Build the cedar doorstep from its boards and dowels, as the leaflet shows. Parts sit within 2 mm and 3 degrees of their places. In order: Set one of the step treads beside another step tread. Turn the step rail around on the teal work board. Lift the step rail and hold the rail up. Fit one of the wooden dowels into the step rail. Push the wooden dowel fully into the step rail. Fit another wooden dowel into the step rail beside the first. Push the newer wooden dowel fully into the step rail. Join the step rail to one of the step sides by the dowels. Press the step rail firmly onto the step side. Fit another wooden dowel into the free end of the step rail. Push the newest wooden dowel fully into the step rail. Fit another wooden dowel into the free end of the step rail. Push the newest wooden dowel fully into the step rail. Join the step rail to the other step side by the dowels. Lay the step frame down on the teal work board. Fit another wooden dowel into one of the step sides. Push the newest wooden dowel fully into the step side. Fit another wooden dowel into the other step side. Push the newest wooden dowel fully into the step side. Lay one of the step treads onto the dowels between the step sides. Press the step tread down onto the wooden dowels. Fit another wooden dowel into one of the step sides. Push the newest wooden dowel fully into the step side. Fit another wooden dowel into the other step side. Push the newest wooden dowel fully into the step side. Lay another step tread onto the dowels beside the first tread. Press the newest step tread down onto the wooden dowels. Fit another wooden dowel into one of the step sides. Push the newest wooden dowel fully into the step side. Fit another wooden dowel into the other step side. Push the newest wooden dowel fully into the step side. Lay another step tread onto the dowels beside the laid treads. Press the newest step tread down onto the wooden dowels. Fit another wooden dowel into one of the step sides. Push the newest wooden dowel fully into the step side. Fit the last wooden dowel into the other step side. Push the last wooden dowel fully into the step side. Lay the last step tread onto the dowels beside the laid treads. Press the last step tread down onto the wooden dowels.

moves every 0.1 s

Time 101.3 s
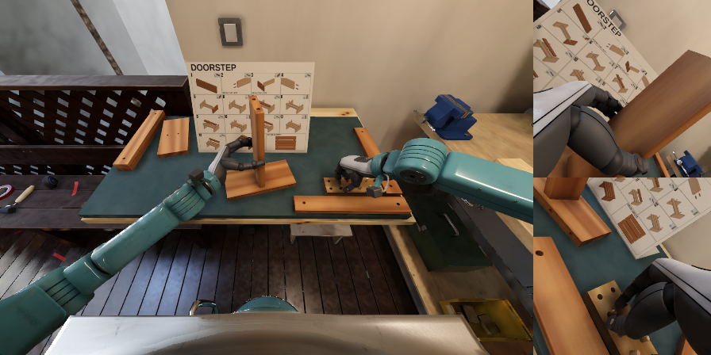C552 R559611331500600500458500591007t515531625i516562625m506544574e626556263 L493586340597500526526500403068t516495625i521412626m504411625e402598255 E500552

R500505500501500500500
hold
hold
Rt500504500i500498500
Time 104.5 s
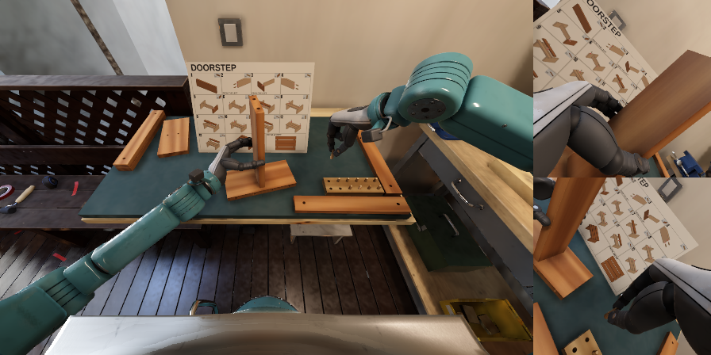C552 R543575335500600501458499591000t515538624i516556626m506544564e618548279 L493586340597500526526500403068t516495625i521412626m504411625e402598255 E500552

R466450508
R467449509
R467449509
R467450509
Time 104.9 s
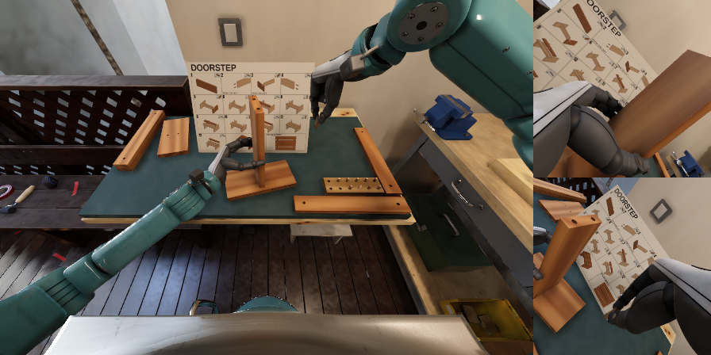C552 R528553339500600500458500591000t515538624i516556626m506544564e603538293 L493586340597500526526500403068t516495625i521412626m504411625e402598255 E500552

R467451508
R468455508
R467463508e465470511
R464478509
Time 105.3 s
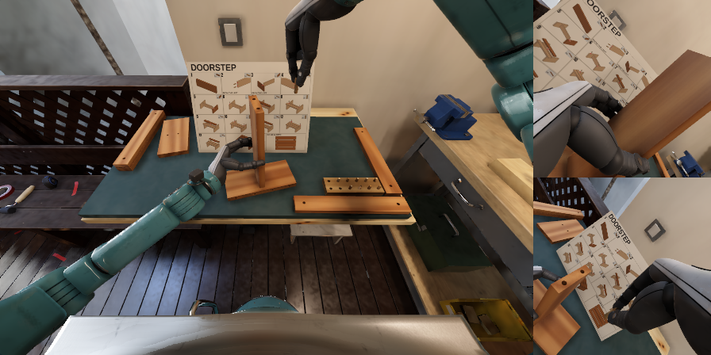C552 R516537342500600500458500591000t515538624i516556626m506544564e587524300 L493585340597500526526500403068t516495625i521412626m504411625e402598255 E500552

R461492510
R461504511
R466510509
R476513506
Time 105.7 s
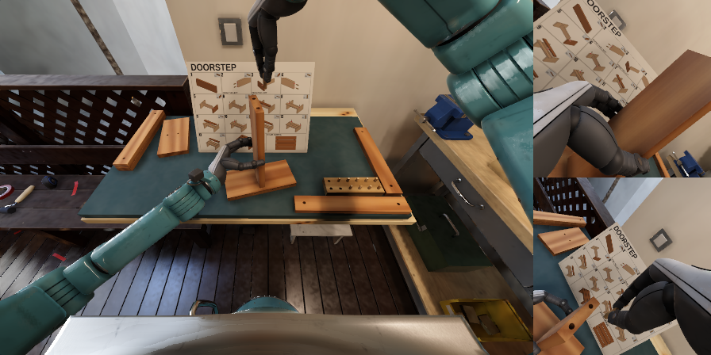C552 R499537347500600500458500591000t515538624i516556626m506544564e572521304 L493585340597500526526500403068t516495625i521412626m504411625e402598255 E500552

R487511503
R495506502
hold
hold
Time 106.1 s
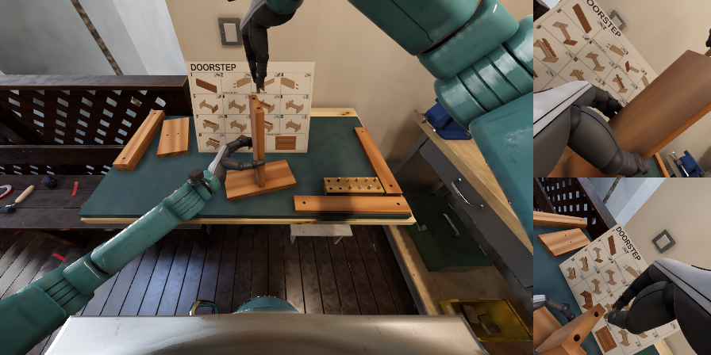C552 R496539348500600501458499591000t515538624i516556626m506544564e569523304 L493585340597500526526500403068t516495625i521412626m504411625e402598255 E500552

hold
R498501497
R495503495
R493503495
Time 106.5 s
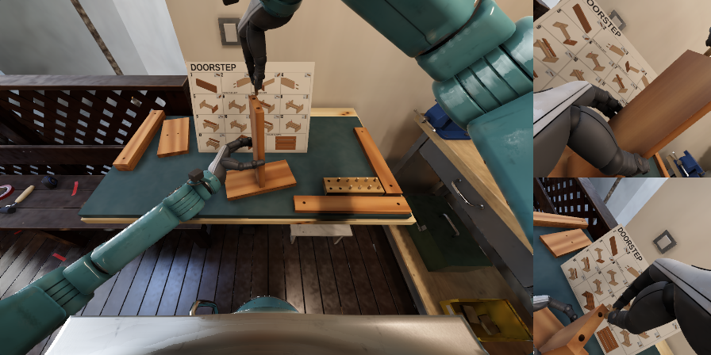C552 R495540347500600501458499591000t515538624i516556626m506544564e569523304 L493585340597500526526500403068t516495625i521412626m504411625e402598255 E500552

R494503496
R497503498
R499503500
R500503501
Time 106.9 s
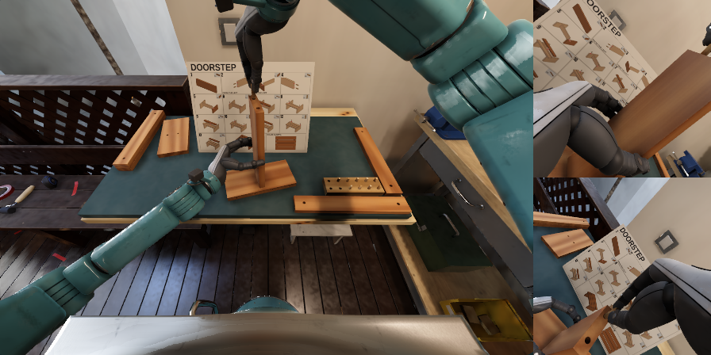C552 R494541346500600501458499591000t515538624i516556626m506544564e568524305 L493585340597500526526500403068t516495625i521412626m504411625e402598255 E500552

R501504501
Lt503455491
hold
hold
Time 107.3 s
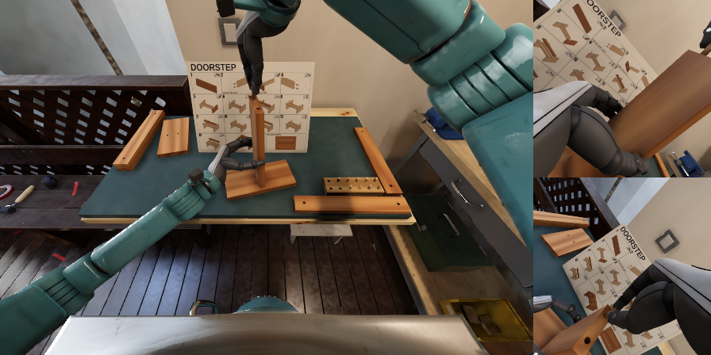C552 R494542346500600501458499591000t515538624i516556626m506544564e568524305 L493585340597500526526500403068t515495625i521412626m504411625e402598255 E500552

hold
hold
R500500500
hold
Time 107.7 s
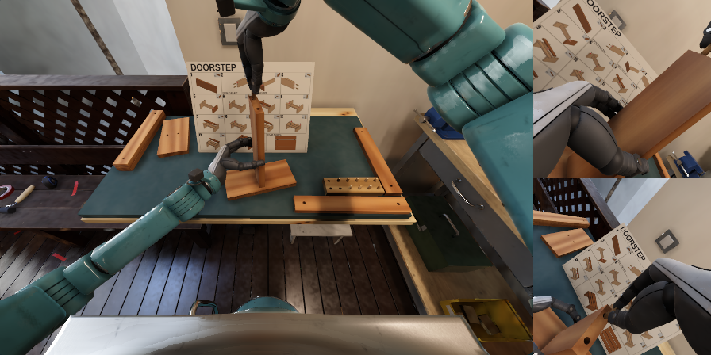C552 R494542346500600501458499591000t515538624i516556626m506544564e568524305 L493585340597500526526500403068t515495625i521412626m504411625e402598255 E500552

hold
R500501499
R500502499
R500502499t501508498i501493498m500501499 Lt505455490
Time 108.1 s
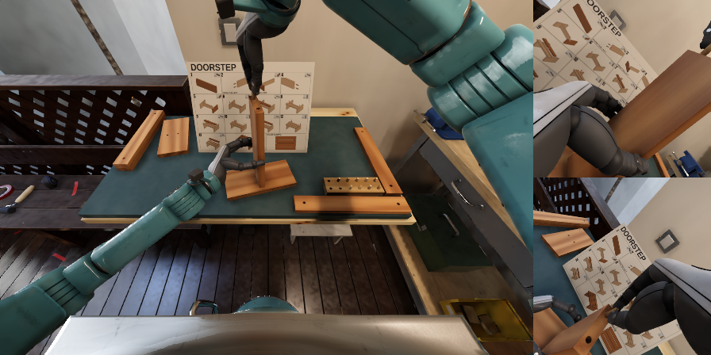C552 R494543346500600501458499591000t515538624i516556626m506544564e569525305 L493585340597500526526500403068t515495625i521412626m504411625e402598255 E500552

Rt501504499i501497499
Rt500500499i500501500m500499500
Rt500499500i500501500m500499501
Rt500498500i500502500
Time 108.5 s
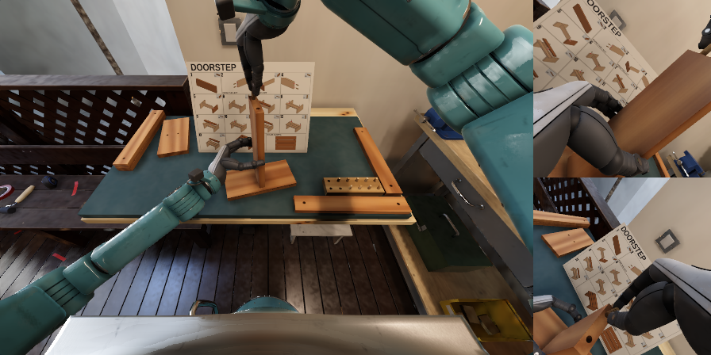C552 R494543346500600501458499591000t515537624i516558626m506544564e569525305 L493585340597500526526500403068t515495624i521412626m504411625e402598255 E500552

Rt500498500i500502500
Rt500496500i499504500
Rt500496500i499504500m500501503
Rm500500504
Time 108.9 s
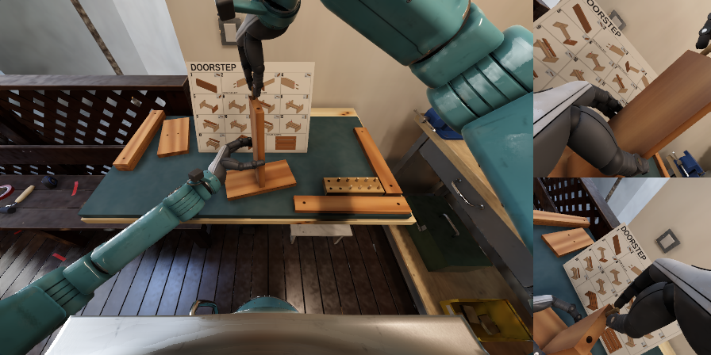C552 R494543346500600501458499591005t515533624i515561626m507544566e569525305 L493585340597500526526500403068t515495624i521412626m504411625e402598255 E500552

Rt500498500
Rm500498505
hold
Rm500499504
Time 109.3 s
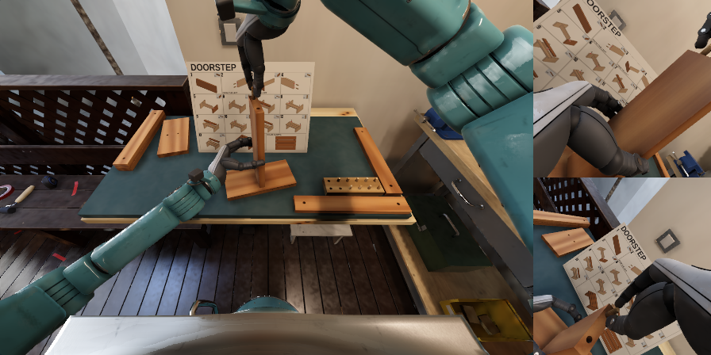C552 R494543346500600501458499591006t515532624i515562626m507542571e569525305 L493585340597500526526500403068t515495624i521412626m504411625e402598255 E500552

hold
Rm500501502
hold
hold
R501495499m500501501
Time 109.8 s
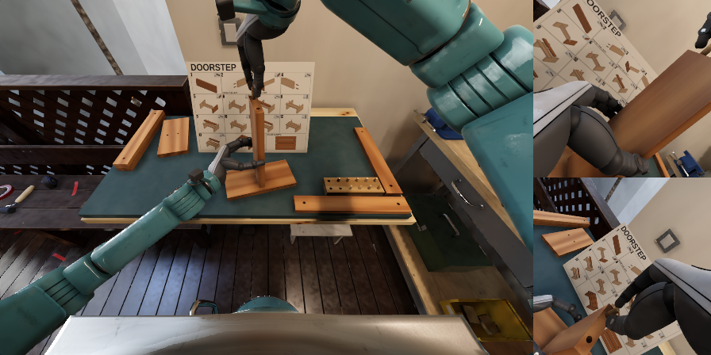C552 R494543346500600501458499591006t515532624i515562626m507543574e569525305 L493585340597500526526500403068t515495624i521412626m504411625e402598255 E500552

R501488499
R502489494
R505494488
R505501489
